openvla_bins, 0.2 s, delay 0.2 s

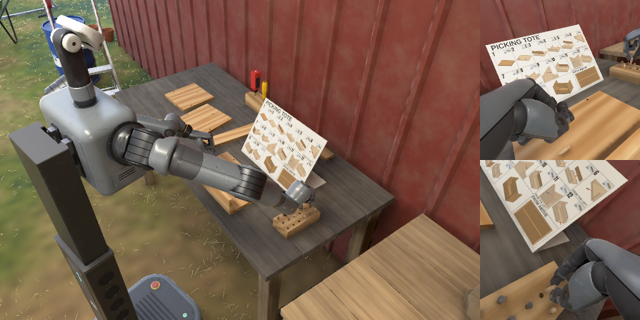R 250 184 1567, 4 73 68, 46 -62 64, 0, tips 16 37 124, 24 55 125, 6 44 68, -13 41 60. L -133 -25 1752, 33 90 29, -91 38 -14, 0, tips 38 -63 102, 25 -43 65, 6 -41 65, -13 -38 59. Base. Camera 2048, -1 -76 -66

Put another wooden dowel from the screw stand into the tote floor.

126 125 129 128 128 128 0 128 128 128 128 128 128 128 128 128 128 128 128 128 128 128 128 128 128 0 128 128 128 128 128 128 128 128 128 128 128 128 128 128 128
